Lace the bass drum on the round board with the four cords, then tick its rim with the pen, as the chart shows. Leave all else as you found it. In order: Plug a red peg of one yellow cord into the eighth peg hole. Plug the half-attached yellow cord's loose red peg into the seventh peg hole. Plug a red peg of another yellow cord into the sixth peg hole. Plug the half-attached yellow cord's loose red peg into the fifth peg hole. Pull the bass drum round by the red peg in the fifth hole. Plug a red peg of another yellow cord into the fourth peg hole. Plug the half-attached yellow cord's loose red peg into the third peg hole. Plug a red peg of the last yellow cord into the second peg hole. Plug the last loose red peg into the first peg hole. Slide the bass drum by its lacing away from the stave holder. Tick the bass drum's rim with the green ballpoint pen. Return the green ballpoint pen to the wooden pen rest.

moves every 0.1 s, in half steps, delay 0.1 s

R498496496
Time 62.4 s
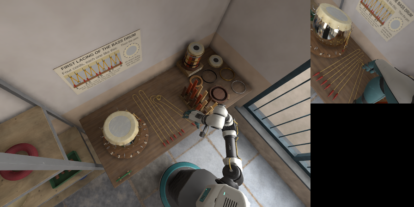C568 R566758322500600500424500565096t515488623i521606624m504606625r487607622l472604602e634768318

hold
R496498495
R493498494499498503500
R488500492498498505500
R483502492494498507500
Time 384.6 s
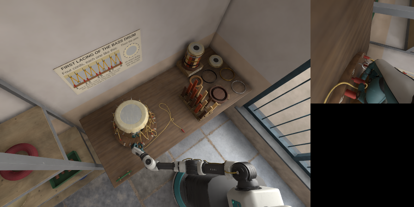C568 R470838301500548588400501499003t518534606i518557608m507545563r490543556l478542551e571794252

Rt503518490i504484489m500500501r500500501
Rt504522486i505480485
R504502498t503522486r500500499
R503506497t503523486i505479485m500500499r500500499
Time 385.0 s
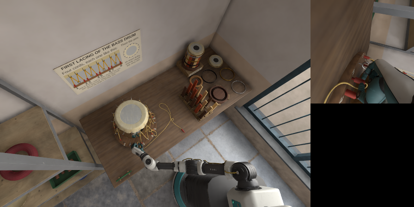C568 R471838301500548588400501499002t518534606i518557608m507545564r490543557l478542552e571794252

R501510497l500500499
R501510497
R504512498
R504516498499500498500
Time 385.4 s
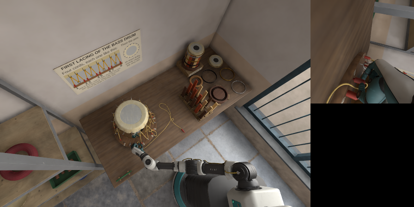C568 R470840301500548588400501499002t517535606i518557608m507545563r490543556l478542551e570793252

R504520498
R504524498
R504526498
R504528498
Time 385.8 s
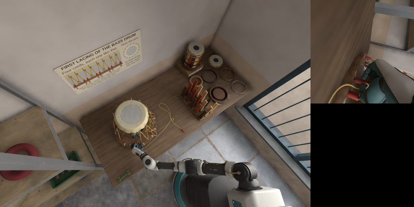C568 R470841301500548588400501499001t514535605i518557608m507545563r490543556l478542551e569792252

R504528498
R506528498
hold
hold
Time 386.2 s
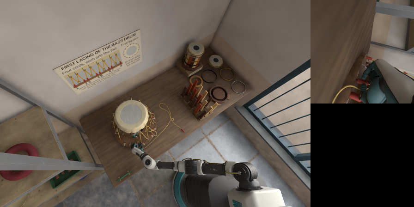C568 R470842301500548588400500499000t512536605i518557608m507545563r490543556l478542551e568791252

hold
R506522498t504512494i502488493
R504520498t501500500i500499500
R504514498t500497501i498502500
R502502499t502495501i495504499
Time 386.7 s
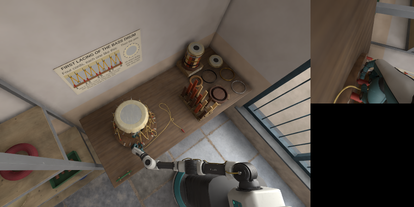C568 R471844300500548588400501499002t511535605i522558609m507545563r490543556l478542551e568792252

R499484503t502494500i498507499m500499503r500499502l500499501
R501478502t504494501m500499506r500498504l501497503
R503476501t505495501r500499503l500499504
R504476500t505496501m500500506r500499506l500499503
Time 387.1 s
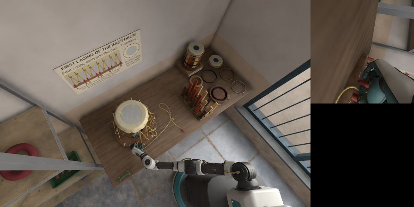C568 R470842301500548588400502499011t515528606i518564608m507544567r490541559l478540553e569793252

R506476498m500500506l500500506
R506476498t502499500i499499500r500499505
R504476498t499503500r500500502
R504474498m500500501r500500502
